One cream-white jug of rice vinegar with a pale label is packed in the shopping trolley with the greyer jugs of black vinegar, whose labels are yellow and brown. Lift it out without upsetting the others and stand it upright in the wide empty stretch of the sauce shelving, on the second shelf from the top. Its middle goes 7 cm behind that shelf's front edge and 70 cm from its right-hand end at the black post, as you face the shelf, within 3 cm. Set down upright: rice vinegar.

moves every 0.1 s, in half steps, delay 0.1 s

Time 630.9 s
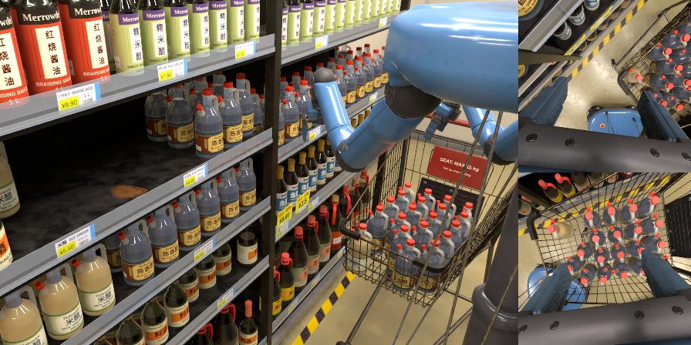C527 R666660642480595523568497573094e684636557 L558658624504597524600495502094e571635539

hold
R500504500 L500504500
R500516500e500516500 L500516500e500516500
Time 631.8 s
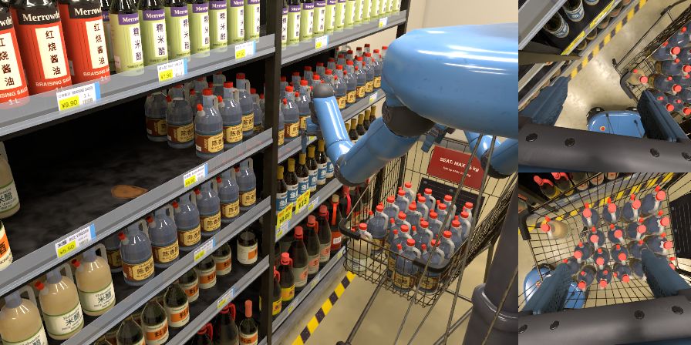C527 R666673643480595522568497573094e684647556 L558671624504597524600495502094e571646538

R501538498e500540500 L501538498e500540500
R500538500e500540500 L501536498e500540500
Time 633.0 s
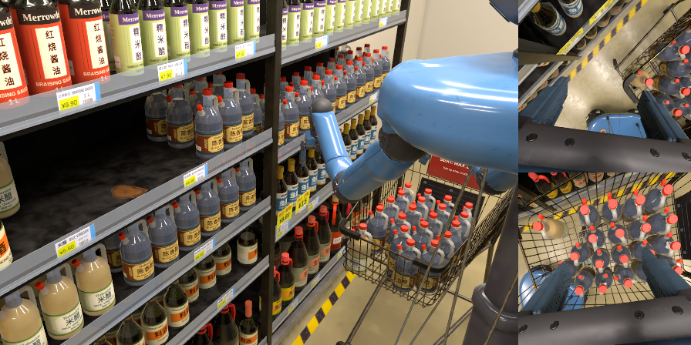C527 R665685642480595523568496573094e684661557 L558683624504597524600495502094e571660539

R458540486504496505500
R444554481506494506500
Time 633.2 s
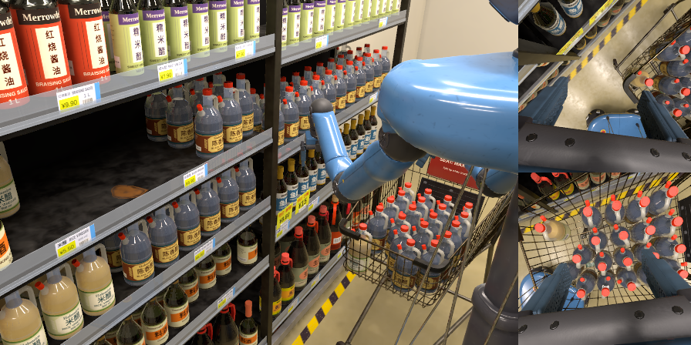C527 R662689641479595524567497574094e684663555 L558683624504597524600495502094e571660539

R437562477505494507500
R431566476507494508500
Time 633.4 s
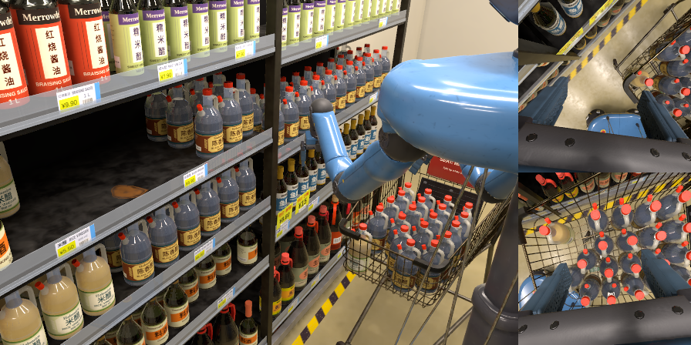C527 R655695639476594525565497576094e682666551 L558683624504597524600495502094e571660539

R429568475506494510500
R428566473506494510500
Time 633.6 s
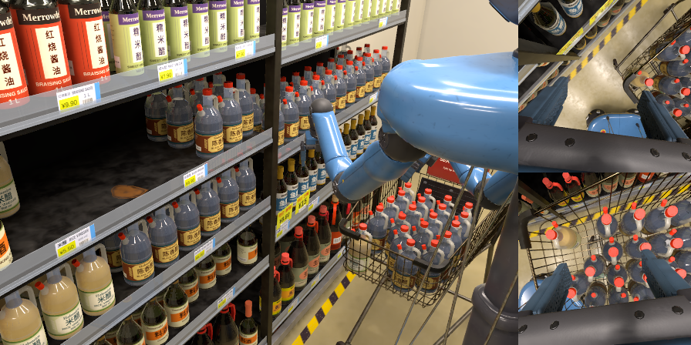C527 R647703636472592527564497577094e680669546 L558683624504597524600495502094e571660539

R428564473506494510500
R428564470506496510491
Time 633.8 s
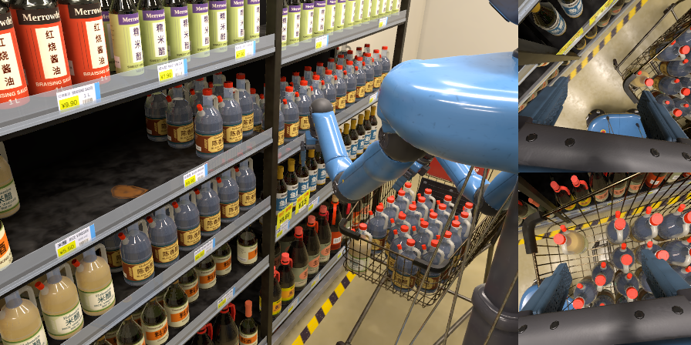C527 R639710633468591528562498578094e678672542 L558683624504597524600495502094e571660539

R427560467506496510500
R426560464506496510478
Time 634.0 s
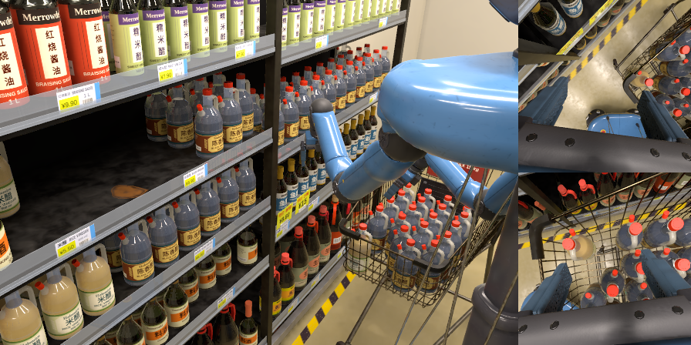C527 R631717630465589529561498579094e677674538 L558683624504597524600495502094e571660539

R430556466506496510500
R437550470504496509472
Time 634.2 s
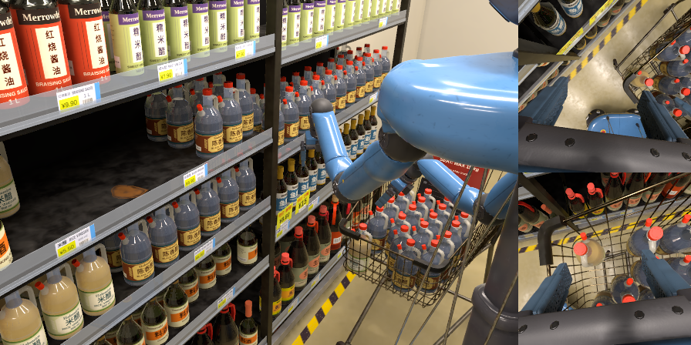C527 R623724626461587531560499580089e675675535 L558683624504597524600495502094e571660539

R450540475502498508500
R464528483503500506500
